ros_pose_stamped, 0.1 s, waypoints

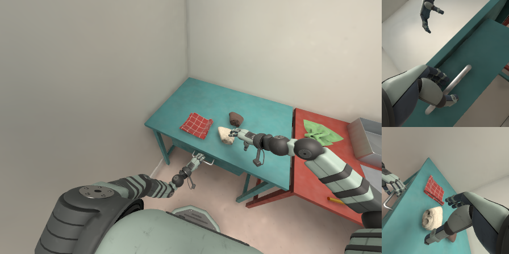R 510 -97 952, 23 11 -97, 49 84 21, 81, tips 12 -10 103, 18 89 104, 3 90 105, -11 90 102. L 470 60 705, 74 -35 -58, -52 25 -82, 36, tips 13 -16 104, 17 -64 106, 3 -64 105, -11 -64 102. Base. Head 18 52. Camera 125 23 1496, 58 19 -79, 31 -95 0
right_pose: {position: {x: 0.5099, y: -0.0971, z: 0.9518}, orientation: {x: 0.267, y: 0.955, z: 0.086, w: 0.094}}
right_gripper: {position: 0.0806}
right_thumb: {thumb_x: 0.0124, thumb_y: -0.0103, thumb_z: 0.1033}
right_index: {index_x: 0.0176, index_y: 0.0889, index_z: 0.1043}
right_middle: {middle_x: 0.0034, middle_y: 0.0896, middle_z: 0.1052}
right_ring: {ring_x: -0.0105, ring_y: 0.0904, ring_z: 0.1023}
left_pose: {position: {x: 0.4700, y: 0.0597, z: 0.7052}, orientation: {x: -0.472, y: 0.752, z: -0.389, w: 0.244}}
left_gripper: {position: 0.0356}
left_thumb: {thumb_x: 0.0127, thumb_y: -0.0156, thumb_z: 0.1043}
left_index: {index_x: 0.0173, index_y: -0.0638, index_z: 0.1056}
left_middle: {middle_x: 0.0030, middle_y: -0.0637, middle_z: 0.1051}
left_ring: {ring_x: -0.0107, ring_y: -0.0638, ring_z: 0.1022}
base: {forward: 0.0000, left: 0.0000, turn_left: 0.000}
head: {pan: 0.314, tilt: 0.909}

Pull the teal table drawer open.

right_pose: {position: {x: 0.5105, y: -0.0968, z: 0.9515}, orientation: {x: 0.271, y: 0.954, z: 0.085, w: 0.095}}
right_thumb: {thumb_x: 0.0124, thumb_y: -0.0106, thumb_z: 0.1035}
right_index: {index_x: 0.0176, index_y: 0.0889, index_z: 0.1044}
right_middle: {middle_x: 0.0034, middle_y: 0.0898, middle_z: 0.1052}
right_ring: {ring_x: -0.0105, ring_y: 0.0903, ring_z: 0.1023}
left_pose: {position: {x: 0.4751, y: 0.0571, z: 0.7012}, orientation: {x: -0.473, y: 0.752, z: -0.389, w: 0.245}}
left_gripper: {position: 0.0349}
left_thumb: {thumb_x: 0.0128, thumb_y: -0.0150, thumb_z: 0.1043}
left_index: {index_x: 0.0174, index_y: -0.0636, index_z: 0.1056}
left_middle: {middle_x: 0.0030, middle_y: -0.0633, middle_z: 0.1051}
left_ring: {ring_x: -0.0108, ring_y: -0.0643, ring_z: 0.1022}
base: {forward: 0.0007, left: 0.0000, turn_left: 0.000}
head: {pan: 0.306, tilt: 0.909}
